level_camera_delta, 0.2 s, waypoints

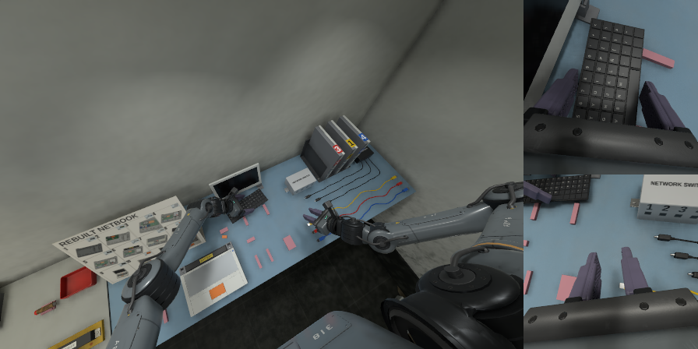R 209 763 200, -47 74 48, 71 0 70, 30. L -79 873 284, 61 72 33, 56 -10 -82, 84. Base. Camera 901, 0 89 46, 100 0 0

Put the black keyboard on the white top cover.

R500500500 L500490500500500500490 B500500500
